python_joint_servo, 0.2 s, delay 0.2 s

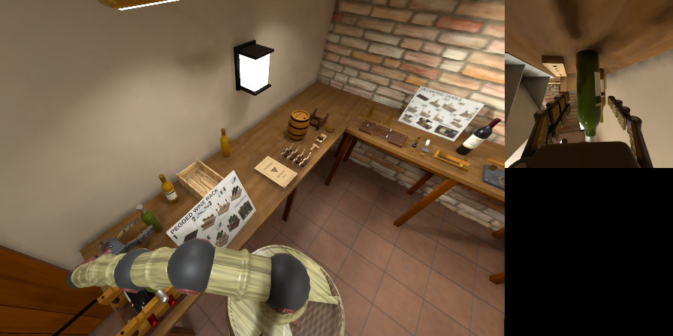R joints -35 73 39 20 -64 96 -44, 706 173 937, 22 -94 -25, 97 23 0, 80. Torso joints 375. Base. Camera 32 140 1863, 42 -50 -76, -76 -65 1
arm.servo_j([-0.614, 1.267, 0.675, 0.344, -1.121, 1.676, -0.773])
arm.gripper.move(0.080)
torso.move(0.375)
base.move(0.000, 0.000, 0.000)

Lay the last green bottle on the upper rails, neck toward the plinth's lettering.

arm.servo_j([-0.565, 1.242, 0.710, 0.376, -1.152, 1.628, -0.753])
arm.gripper.move(0.040)
